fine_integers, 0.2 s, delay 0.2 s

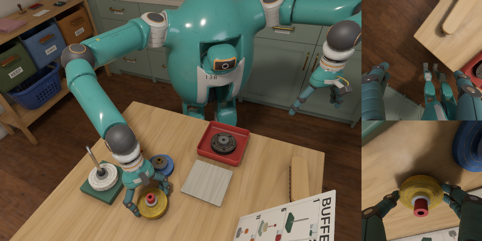R 558 -360 30, 21 12 -97, -49 87 0, 81, tips 0 -52 146, 12 45 147, -12 48 146. L 445 198 150, 0 0 -100, 0 -100 0, 126, tips 0 75 145, 12 -74 147, -12 -74 147. Base. Camera 919 -295 690, -70 10 -71, 21 97 -8
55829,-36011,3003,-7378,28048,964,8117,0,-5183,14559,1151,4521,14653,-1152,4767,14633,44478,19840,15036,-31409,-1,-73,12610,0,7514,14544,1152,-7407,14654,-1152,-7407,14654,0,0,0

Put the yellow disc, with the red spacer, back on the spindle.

55809,-35996,9997,-6800,28218,920,6617,0,-4559,14560,1152,4259,14664,-1151,4063,14635,44474,19840,15044,-31408,-1,-76,12610,0,7516,14543,1151,-7410,14652,-1152,-7410,14652,6,-11,2
